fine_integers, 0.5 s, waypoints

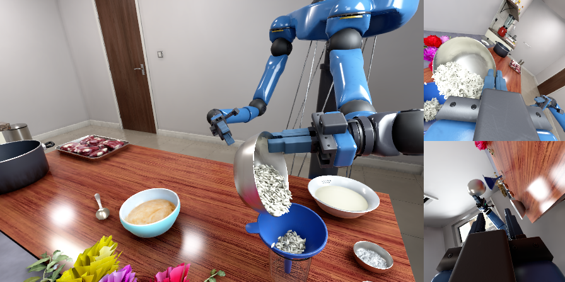R 576 232 128, 8 100 -6, -38 -3 -92, 45. L 622 626 257, 88 -46 -10, -39 -83 39, 6. Camera 835 966 422, -24 -90 -37, -96 28 -6
57566,23201,12783,-15961,3762,2394,4547,62220,62598,25703,19843,-756,16155,625

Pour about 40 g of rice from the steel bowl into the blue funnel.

57541,23177,12812,-15958,3759,2392,4547,62191,62573,25789,19822,-795,16210,0
